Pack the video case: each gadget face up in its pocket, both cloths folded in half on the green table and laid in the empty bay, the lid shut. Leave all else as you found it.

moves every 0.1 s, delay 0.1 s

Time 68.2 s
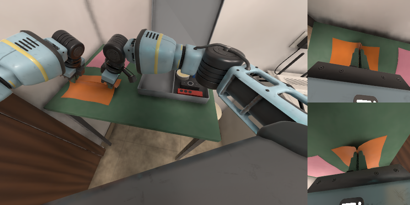C554 R449593339459590510479501402003e544545311 L399593350451587510520500598004e404539270

R529473515505496498500 L527473506501495499500
R531474516507496499500 L530474507502495500500
R532475515507496499500 L531475506501495500500
R530479510506496499500 L529479501500495500500
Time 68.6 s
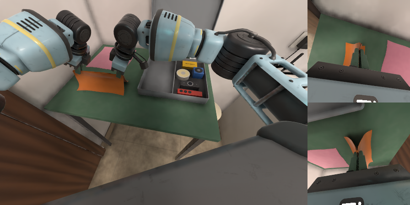C554 R462582346460590516484511402003e555538313 L411581352452587509514498599004e412534274

R525487502505496499500 L524487494499495500500
R514501490502497499500 L512501484497496501500e497497498
R503514479499499499500 L502513476496497501500
R498520473497499500500e505506500 L497520472495498500500
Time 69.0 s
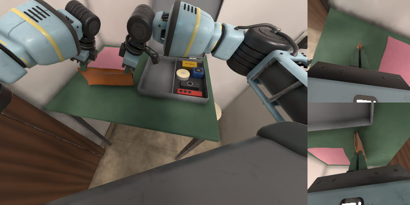C554 R470579344460590519489516402003e565536314 L419578348451587503507500600004e417531275

R497520472497499500500 L497521472494499500500
R498520472497499500500 L498520473494499500500
R498521472497499500500 L498520473494498500500e485506494
R498520473497499500500 L498519473494498501500e487497493
